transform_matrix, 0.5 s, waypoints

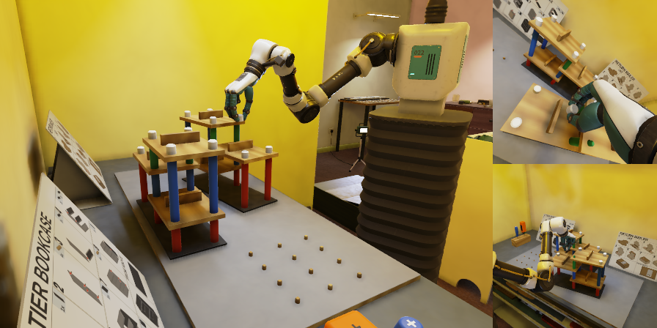R 511 -441 284, -1 1 -100, 93 -37 -1, 11, tips 16 34 124, 24 62 126, 6 58 125, -10 43 56, -22 42 51. Base. Camera 1352 179 450, -78 -55 -30, -58 82 1
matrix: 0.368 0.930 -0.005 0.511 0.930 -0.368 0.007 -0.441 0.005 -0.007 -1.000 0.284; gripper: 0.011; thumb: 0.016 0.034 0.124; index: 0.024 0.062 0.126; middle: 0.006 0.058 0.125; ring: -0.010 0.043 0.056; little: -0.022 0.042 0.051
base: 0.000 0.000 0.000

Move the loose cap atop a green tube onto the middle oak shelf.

matrix: 0.677 0.736 0.008 0.519 0.735 -0.677 0.010 -0.416 0.012 -0.001 -1.000 0.255; gripper: 0.000; thumb: 0.016 0.052 0.117; index: 0.021 0.048 0.121; middle: 0.006 0.051 0.121; ring: -0.010 0.043 0.055; little: -0.021 0.042 0.051
